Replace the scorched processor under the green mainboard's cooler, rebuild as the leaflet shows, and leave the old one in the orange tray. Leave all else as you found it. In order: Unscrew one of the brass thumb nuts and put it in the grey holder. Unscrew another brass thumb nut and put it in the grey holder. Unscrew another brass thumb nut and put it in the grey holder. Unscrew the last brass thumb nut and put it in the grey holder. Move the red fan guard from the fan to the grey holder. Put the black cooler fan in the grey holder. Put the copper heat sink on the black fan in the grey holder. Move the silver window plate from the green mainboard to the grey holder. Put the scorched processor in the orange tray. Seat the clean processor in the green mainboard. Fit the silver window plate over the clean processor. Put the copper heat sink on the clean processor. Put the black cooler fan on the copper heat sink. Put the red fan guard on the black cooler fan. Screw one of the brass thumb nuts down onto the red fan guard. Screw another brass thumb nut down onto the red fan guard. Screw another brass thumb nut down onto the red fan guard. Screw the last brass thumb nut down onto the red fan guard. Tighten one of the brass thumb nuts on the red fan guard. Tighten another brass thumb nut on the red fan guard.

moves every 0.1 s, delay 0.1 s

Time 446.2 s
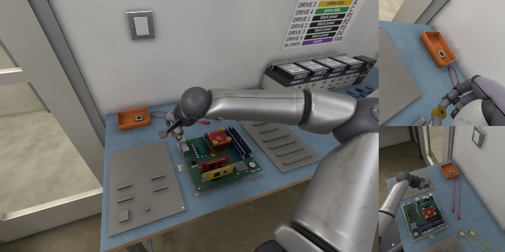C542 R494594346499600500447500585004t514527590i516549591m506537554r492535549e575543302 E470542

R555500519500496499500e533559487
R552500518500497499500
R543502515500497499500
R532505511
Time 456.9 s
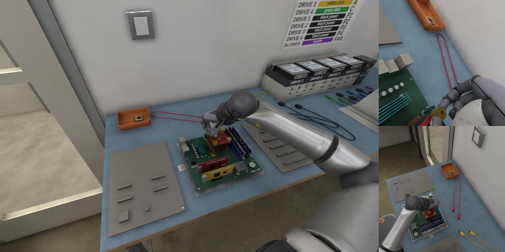C542 R520602356500600500451501587004t515526590i516549591m506536559r492534553e592575293 E470542

R500499498500553500500t501504499i501495498m500500497r500500498
R499499498501561500500t501505499i501494498r500500498
R499499498501566500500t501506498i501493497m500500497r500500498
R499499498501568500500t501507497i501492496r500500498
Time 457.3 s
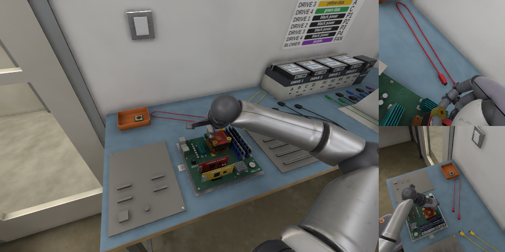C542 R521602355500600499508501600004t515526590i516549591m506537556r492534550e587563298 E470542

R499499498501568499500t501508497i501491496m500501498r500501498
R498500498500568499500t501509496i501491495e443462522
R498500498500568499500m500501499e440461515
R498500498500568500500r500501499e437460507
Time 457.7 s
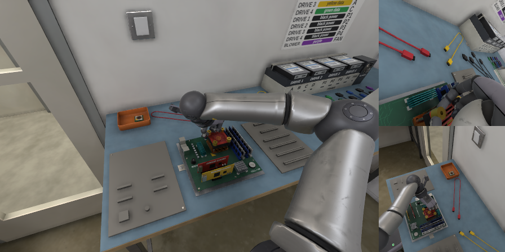C542 R521602355500600500579500561004t514526590i516549591m506537553r492535548e569546307 E470542

R498499498500568500500e440469504
R498499499500569500500e447482504
R497499500501568500500
R497499500501568500500
